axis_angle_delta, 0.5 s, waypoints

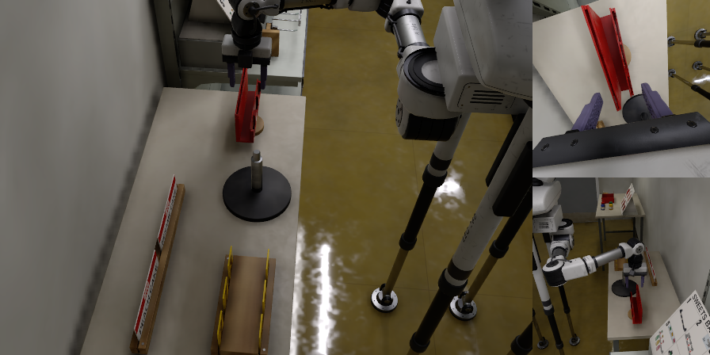R 614 -240 945, 0 2 -100, -100 4 0, 64. Base. Camera 507 808 1845, 4 -64 -77, -100 -6 1

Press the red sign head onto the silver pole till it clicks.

position: 0.4 -1.8 -1.7; rotation: -0.34 -0.01 0.94 1.5
